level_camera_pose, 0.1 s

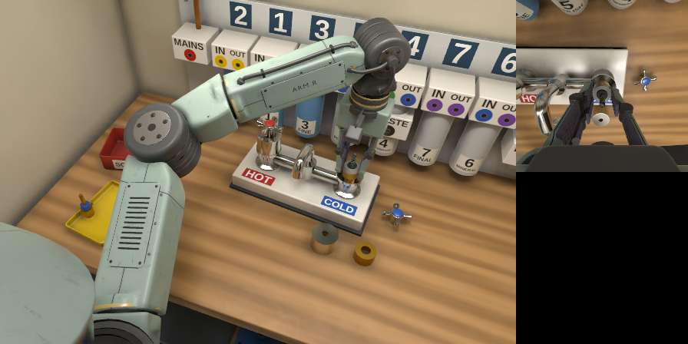R 190 569 576, 0 100 0, 90 0 -43, 29. Camera 689, 1 72 69, 100 -1 0
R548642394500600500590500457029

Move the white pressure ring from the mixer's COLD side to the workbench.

R548640394500600500590500457000
